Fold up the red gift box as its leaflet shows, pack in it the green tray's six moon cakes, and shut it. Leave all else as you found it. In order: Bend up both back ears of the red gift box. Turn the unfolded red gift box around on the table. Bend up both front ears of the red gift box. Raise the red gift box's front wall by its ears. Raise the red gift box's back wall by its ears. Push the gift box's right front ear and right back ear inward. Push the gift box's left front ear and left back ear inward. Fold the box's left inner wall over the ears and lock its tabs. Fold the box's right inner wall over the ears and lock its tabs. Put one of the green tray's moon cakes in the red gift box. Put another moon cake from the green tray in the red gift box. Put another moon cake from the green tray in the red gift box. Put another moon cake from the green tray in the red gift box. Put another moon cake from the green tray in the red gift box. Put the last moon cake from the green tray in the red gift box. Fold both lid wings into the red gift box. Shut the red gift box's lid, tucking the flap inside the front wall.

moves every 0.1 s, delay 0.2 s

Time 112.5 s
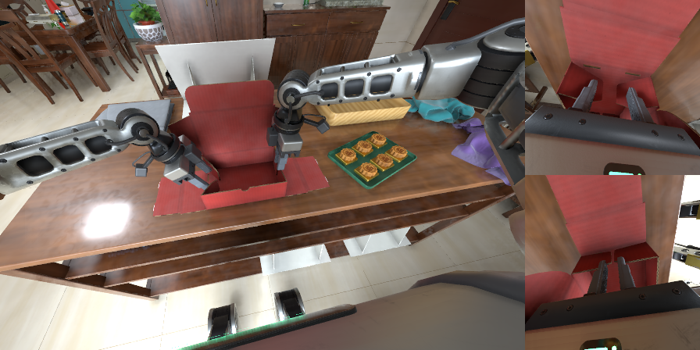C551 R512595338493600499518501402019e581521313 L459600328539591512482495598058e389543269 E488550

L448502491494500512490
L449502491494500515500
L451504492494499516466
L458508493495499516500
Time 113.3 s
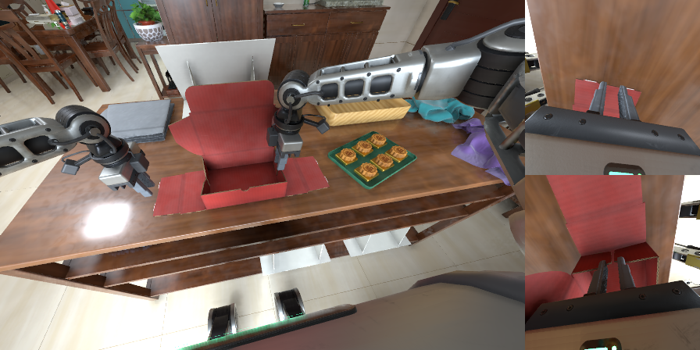C551 R512595338493600499518501402019e581521313 L418603321504600501482500598022e380537259 E488550

L500501501
hold
hold
R506507501 L501504499500499497500
R511508502 L502507498501499495500
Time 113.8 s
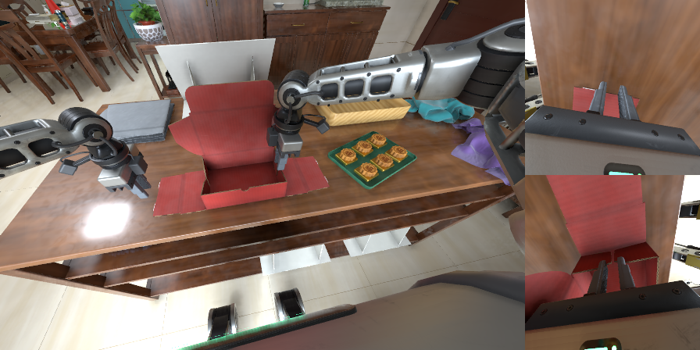C551 R512595338493600499518501402019e581521313 L417604321500600500482500598022e380537259 E488550

R515509502 L502509499501499494500
R514510502 L503509501501500493500
R510510502 L505507502501500493500
R505509501 L507505502502500493500
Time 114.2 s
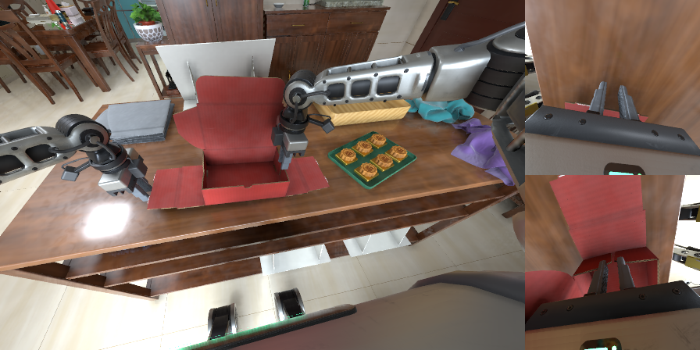C551 R516595339492600499518501402019e584521312 L417607320508600501481500598022e380538258 E488550

L508503503502500493500
L508502502501500493500
L507500502502500490500
L507498502502500486500
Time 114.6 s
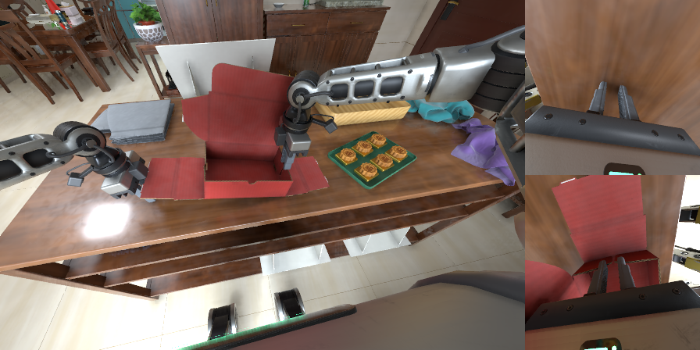C551 R517595339492600499518501402019e585522311 L420609321518598504481500598022e379540256 E488550

R499508500 L506497502503500484500
R497509499 L507494503503500484500
R495509499 L506491502503500485500
R495510499 L506488502503500487500
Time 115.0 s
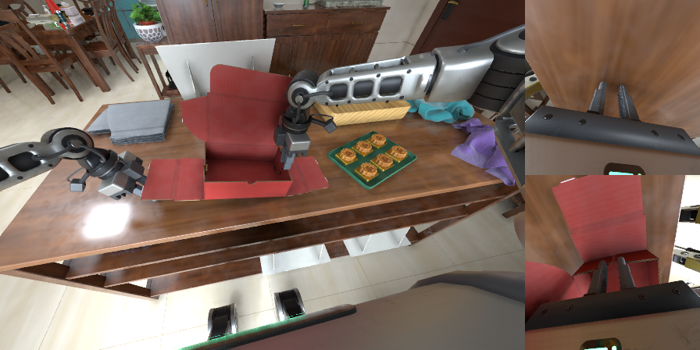C551 R517595339493600499518501402019e584522311 L423607321538592507481500598022e377542252 E488550

R495510499 L504484502502500489500
R494511498 L502480502501500493500
L508475503500500500500
L517471504499500505500e501485510
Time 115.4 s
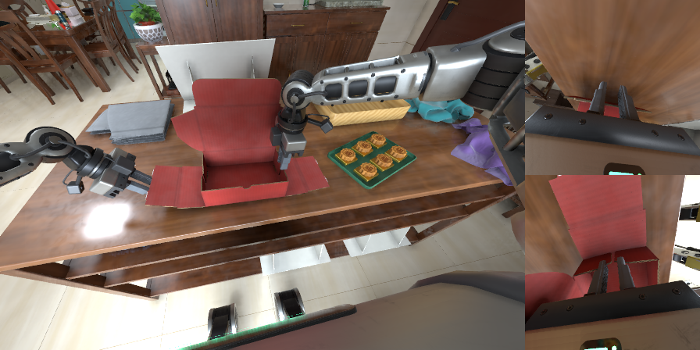C551 R514595339493600500518501402019e582521312 L425601322554583511481500598022e376543248 E488550

R499511499 L524471506498501509500
L526475506498502512503
L524484505505511513500
L518493505513522513503
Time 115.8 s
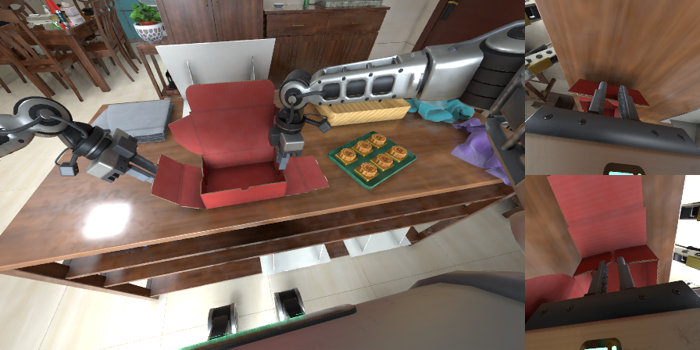C551 R513595339493600500518501402019e582521313 L433588323546588509482499598024e377537252 E488550

L511501504518531511500
L506505503521537508505
L502506503522540508500
L501504505522540510506
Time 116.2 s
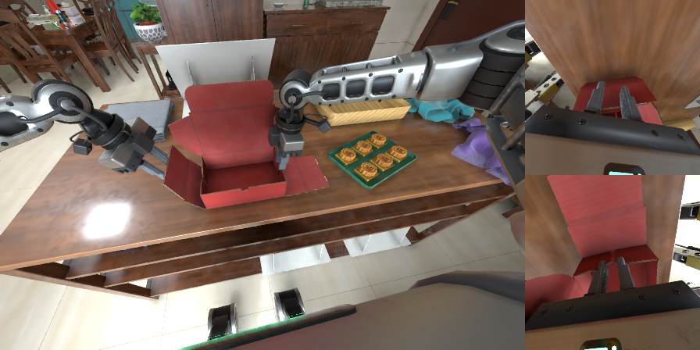C551 R513595339493600500518501402019e582521313 L440586325534593515520478595033e379535258 E488550

L503504506521540511500
L505504507519541511506
L508504507516541511500e503499506
L511503509513538510500
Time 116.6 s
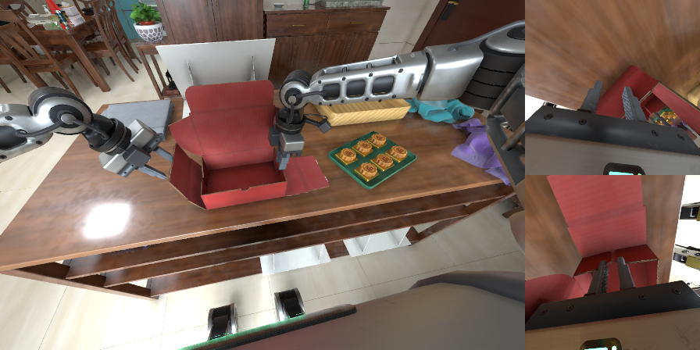C551 R514595339493600500518501402018e582521313 L439586327532591526572459556043e378536256 E488550

L509504506508525507500
L508504503503512503500
hold
L508505500
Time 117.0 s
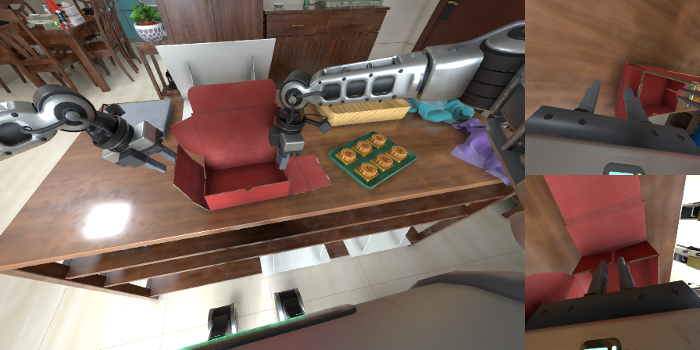C551 R514595339493600500518502402019e582521313 L440586330533590527592463512043e379536257 E488550

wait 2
L505505500
R500511498499500500500 L501505499
R500510498502500501500 L498504499
R500509498506500502500 L496504498
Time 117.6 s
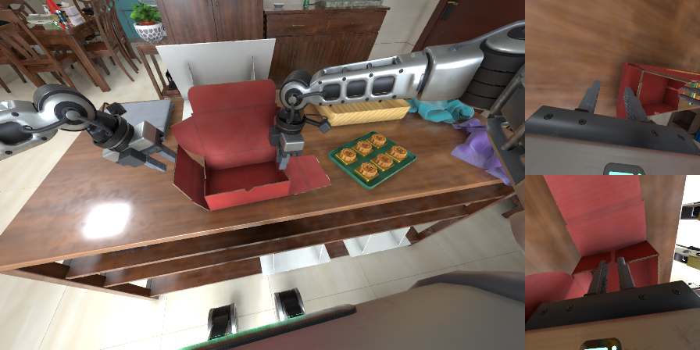C551 R514595339493600500518502402019e582521313 L440585330533590527592463510043e379536257 E488550

R500509499508500502500 L497504499
R500508499507500502500e504498498 L499503499
R500508499504500501500
hold
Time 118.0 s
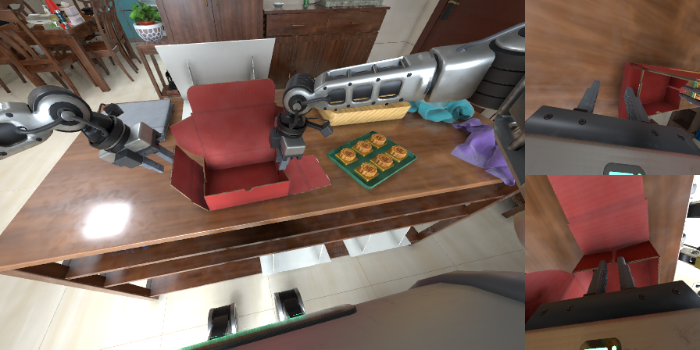C551 R513595339491599509518511402020e584521312 L438586329533590527592463509045e378536256 E488550

R500509499500500500500
hold
hold
R501509499 L510496500499498500500
L520491499499496500500
